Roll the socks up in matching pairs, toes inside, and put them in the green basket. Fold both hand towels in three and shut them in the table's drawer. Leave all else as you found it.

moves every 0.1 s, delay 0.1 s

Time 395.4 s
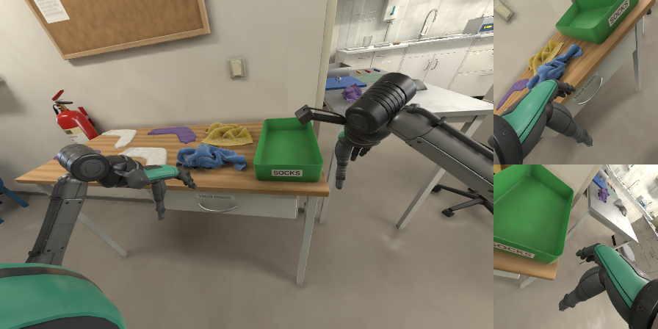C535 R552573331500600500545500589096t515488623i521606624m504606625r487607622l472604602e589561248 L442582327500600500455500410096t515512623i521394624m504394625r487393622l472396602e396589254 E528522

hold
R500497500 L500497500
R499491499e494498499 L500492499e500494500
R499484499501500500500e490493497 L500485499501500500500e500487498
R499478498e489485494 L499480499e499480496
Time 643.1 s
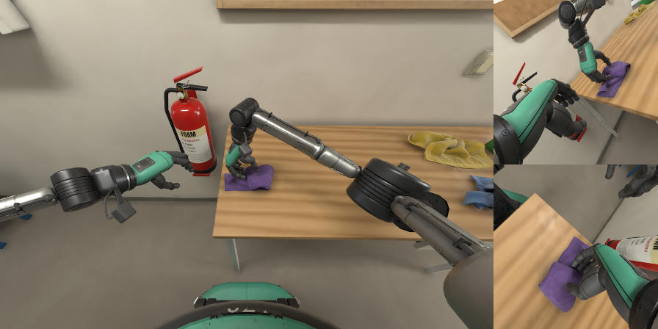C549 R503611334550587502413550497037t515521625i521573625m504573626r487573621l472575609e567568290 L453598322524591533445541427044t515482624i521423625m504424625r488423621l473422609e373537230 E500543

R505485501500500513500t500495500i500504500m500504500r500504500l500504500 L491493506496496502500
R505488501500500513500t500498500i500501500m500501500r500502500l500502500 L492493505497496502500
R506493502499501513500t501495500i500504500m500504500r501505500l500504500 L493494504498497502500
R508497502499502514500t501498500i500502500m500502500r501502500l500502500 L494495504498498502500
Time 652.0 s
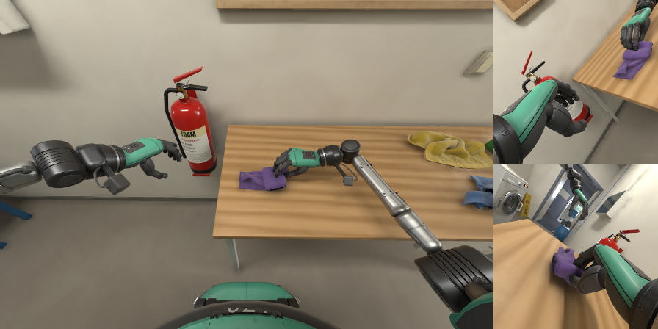C549 R532617335449586503414449504007t515540622i521561625m504562625r487558622l472559609e596588256 L446592326515596526452530418044t515482624i521423625m504424625r488423621l473422609e373536230 E500543

R497488499500499486500
R492485500500499486500
R489485500499499486500
R488487500499499485500
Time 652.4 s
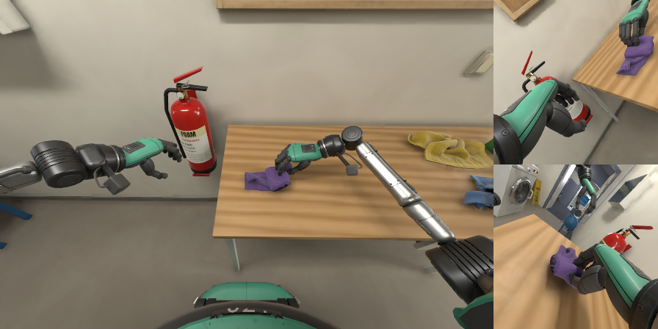C549 R533612335467594501406467503007t516539622i521561625m504561624r487557622l472559609e599584260 L446592326515596526452530418044t515482624i521423625m504424625r488423621l473422609e373536230 E500543

R487489500500498485500
R486490499500498485500t501513495
R485492499500498485500
R484493499500498486500
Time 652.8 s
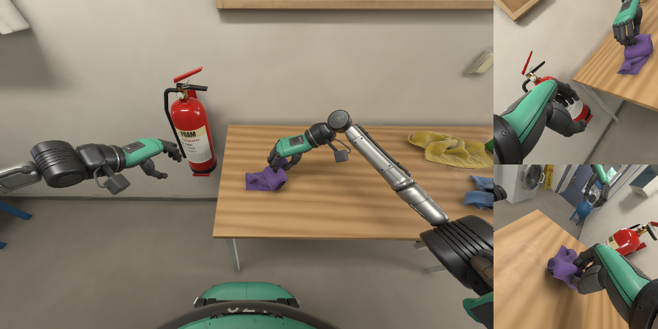C549 R529608335489599500401489501007t516539623i521561625m504561624r487557622l472559609e598579267 L446592326515596526452530418044t515482624i521423625m504424625r488423621l473422609e373536230 E500543

R484495500500499486500
R484497500500499485500
R485499499500499485500
R485500499500499485500
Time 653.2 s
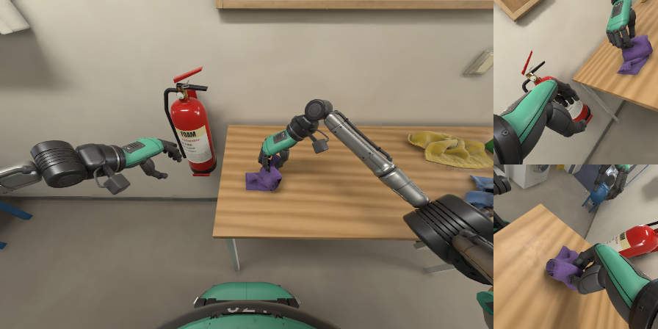C549 R523606335511599500401511499007t515539623i521560625m504561624r487557622l472559609e592576275 L446592326515596526452530418044t515482624i521423625m504424625r488423621l473422609e373536230 E500543

R486501499500499486500
R488502499501499488500
R491502499501499491500
R493501499500499494500
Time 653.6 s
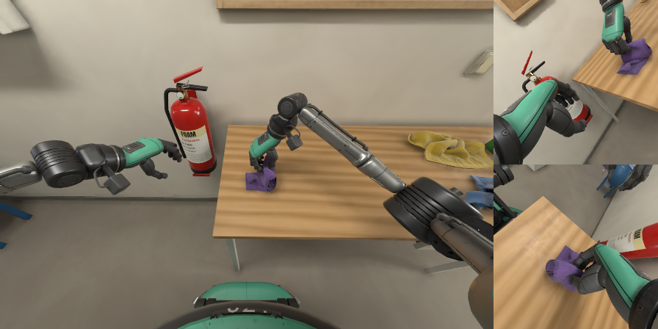C549 R518607335532595501405532498007t515539623i521560625m504561624r487557622l472559609e584573282 L446592326515596526452530418044t515482624i521423625m504424625r488423621l473422609e373536230 E500543

hold
R499500500500500499500
hold
hold
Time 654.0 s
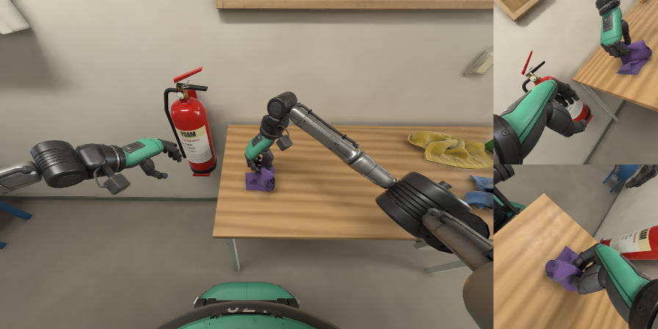C549 R516607335537593501407537497007t515539623i521560625m504561624r487557622l472559609e581572284 L446592326515596526452530418044t515482624i521423625m504424625r488423621l473422609e373536230 E500543

R496501500500500497500
R492502500500499494500
R488503499500499491500
R486505500501499488500
